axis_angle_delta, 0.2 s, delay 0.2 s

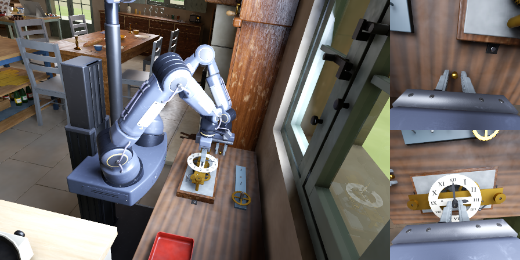R 360 28 120, 0 0 -100, 1 -100 0, 14. L 434 253 14, 0 0 -100, -100 0 0, 29. Base. Camera 404 -833 750, -10 86 -50, 98 18 12

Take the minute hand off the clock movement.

right position: 0.0 0.0 0.6; gripper: 0.0
base: 0.0 0.0 0.0
